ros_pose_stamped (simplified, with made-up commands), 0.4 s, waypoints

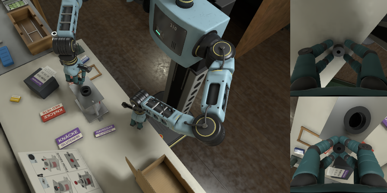R 505 -146 1020, 0 0 -100, 83 56 0, 0, tips 19 -6 131, 19 8 131, -19 8 131, -19 -6 131. L 354 138 866, 0 0 -100, -88 -48 0, 22, tips 19 19 131, 19 -19 131, -19 -19 131, -19 19 131. Base. Camera 611 480 1839, -32 -39 -86, -81 59 3
right_pose: {position: {x: 0.5052, y: -0.1462, z: 1.0205}, orientation: {x: -0.467, y: -0.884, z: -0.001, w: 0.001}}
right_gripper: {position: 0.0000}
right_thumb: {thumb_x: 0.0189, thumb_y: -0.0060, thumb_z: 0.1309}
right_index: {index_x: 0.0186, index_y: 0.0077, index_z: 0.1312}
right_middle: {middle_x: -0.0186, middle_y: 0.0079, middle_z: 0.1310}
right_ring: {ring_x: -0.0186, ring_y: -0.0056, ring_z: 0.1314}
left_pose: {position: {x: 0.3542, y: 0.1382, z: 0.8661}, orientation: {x: 0.861, y: -0.509, z: 0.000, w: 0.000}}
left_gripper: {position: 0.0220}
left_thumb: {thumb_x: 0.0187, thumb_y: 0.0194, thumb_z: 0.1314}
left_index: {index_x: 0.0186, index_y: -0.0189, index_z: 0.1309}
left_middle: {middle_x: -0.0186, middle_y: -0.0190, middle_z: 0.1309}
left_ring: {ring_x: -0.0186, ring_y: 0.0190, ring_z: 0.1308}
base: {forward: 0.0000, left: 0.0000, turn_left: 0.000}

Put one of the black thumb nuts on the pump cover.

right_pose: {position: {x: 0.5050, y: -0.1458, z: 1.0128}, orientation: {x: -0.467, y: -0.884, z: -0.001, w: 0.001}}
right_thumb: {thumb_x: 0.0188, thumb_y: -0.0029, thumb_z: 0.1290}
right_index: {index_x: 0.0186, index_y: 0.0014, index_z: 0.1284}
right_middle: {middle_x: -0.0186, middle_y: 0.0015, middle_z: 0.1282}
right_ring: {ring_x: -0.0186, ring_y: 0.0003, ring_z: 0.1290}
left_pose: {position: {x: 0.3542, y: 0.1384, z: 0.8661}, orientation: {x: 0.862, y: -0.506, z: -0.002, w: 0.002}}
left_gripper: {position: 0.0223}
left_thumb: {thumb_x: 0.0187, thumb_y: 0.0193, thumb_z: 0.1314}
left_index: {index_x: 0.0186, index_y: -0.0192, index_z: 0.1310}
left_middle: {middle_x: -0.0186, middle_y: -0.0194, middle_z: 0.1310}
left_ring: {ring_x: -0.0186, ring_y: 0.0194, ring_z: 0.1309}
base: {forward: -0.0001, left: -0.0003, turn_left: 0.000}
